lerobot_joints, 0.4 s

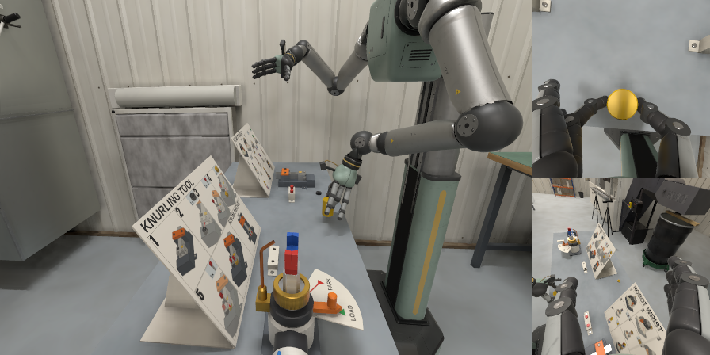R joints 21 48 -2 129 -66 2 149, 506 -121 505, 42 83 -37, 91 -37 21, 126, tips 0 -75 145, 23 74 147, 0 74 147, -23 74 147. L joints -11 44 -67 122 45 -65 123, 281 168 73, 40 2 -92, 3 -100 0, 34, tips 0 28 145, 23 -89 140, 0 -24 146, -23 -89 140. Torso joints 918. Base. Camera 405 993 475, 11 -93 -35, -99 -11 -3
{"right_j1.pos": 21.0, "right_j2.pos": 48.1, "right_j3.pos": -1.6, "right_j4.pos": 129.0, "right_j5.pos": -66.3, "right_j6.pos": 2.3, "right_j7.pos": 148.9, "right_grip.pos": 100, "right_thumb_x.pos": 0.0, "right_thumb_y.pos": -75.3, "right_thumb_z.pos": 145.1, "right_index_x.pos": 23.0, "right_index_y.pos": 73.6, "right_index_z.pos": 146.7, "right_middle_x.pos": 0.0, "right_middle_y.pos": 73.6, "right_middle_z.pos": 146.7, "right_ring_x.pos": -23.0, "right_ring_y.pos": 73.6, "right_ring_z.pos": 146.7, "left_j1.pos": -10.5, "left_j2.pos": 43.5, "left_j3.pos": -67.0, "left_j4.pos": 121.8, "left_j5.pos": 44.9, "left_j6.pos": -64.8, "left_j7.pos": 122.6, "left_grip.pos": 27, "left_thumb_x.pos": 0.0, "left_thumb_y.pos": 27.9, "left_thumb_z.pos": 144.7, "left_index_x.pos": 23.0, "left_index_y.pos": -89.2, "left_index_z.pos": 139.6, "left_middle_x.pos": 0.0, "left_middle_y.pos": -24.0, "left_middle_z.pos": 146.3, "left_ring_x.pos": -23.0, "left_ring_y.pos": -89.1, "left_ring_z.pos": 139.6, "t1.pos": 917.8, "forward.pos": 0.0, "left.pos": 0.0, "turn_left.pos": 0.0}

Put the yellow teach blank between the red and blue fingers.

{"right_j1.pos": 20.7, "right_j2.pos": 48.1, "right_j3.pos": -1.5, "right_j4.pos": 129.1, "right_j5.pos": -66.2, "right_j6.pos": 2.3, "right_j7.pos": 148.8, "right_grip.pos": 100, "right_thumb_x.pos": 0.0, "right_thumb_y.pos": -75.3, "right_thumb_z.pos": 145.1, "right_index_x.pos": 23.0, "right_index_y.pos": 73.6, "right_index_z.pos": 146.8, "right_middle_x.pos": 0.0, "right_middle_y.pos": 73.6, "right_middle_z.pos": 146.8, "right_ring_x.pos": -23.0, "right_ring_y.pos": 73.6, "right_ring_z.pos": 146.8, "left_j1.pos": -21.0, "left_j2.pos": 45.5, "left_j3.pos": -43.5, "left_j4.pos": 127.6, "left_j5.pos": 28.3, "left_j6.pos": -73.1, "left_j7.pos": 135.1, "left_grip.pos": 15, "left_thumb_x.pos": 0.0, "left_thumb_y.pos": 14.3, "left_thumb_z.pos": 140.8, "left_index_x.pos": 23.0, "left_index_y.pos": -80.4, "left_index_z.pos": 144.3, "left_middle_x.pos": 0.0, "left_middle_y.pos": -4.3, "left_middle_z.pos": 139.5, "left_ring_x.pos": -23.0, "left_ring_y.pos": -80.4, "left_ring_z.pos": 144.3, "t1.pos": 918.9, "forward.pos": 0.1, "left.pos": -0.1, "turn_left.pos": 0.0}
